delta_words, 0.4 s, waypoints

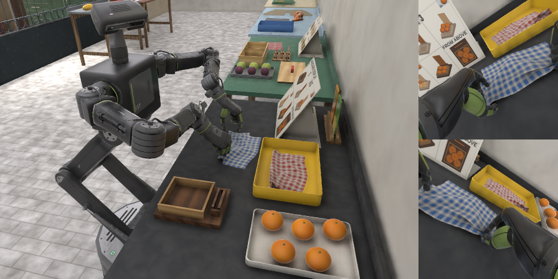R 39 684 1044, 6 98 16, 97 -1 -25, 0, tips 16 38 124, 16 53 125, 6 45 63, -11 43 56, -22 41 51. L 84 671 1227, -4 99 -17, -97 0 24, 31, tips 15 -15 124, 15 -79 126, 6 -44 74, -10 -40 66, -21 -39 60. Base. Camera 711, -1 51 86, 100 2 0

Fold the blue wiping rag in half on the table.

R right 0t501509497i502492497m500500499r500500500l500500500 L right 7 up 42 away 4 tipaway 0 close 1t500500500i500500500m500500500r500500500l500500500 B500500500
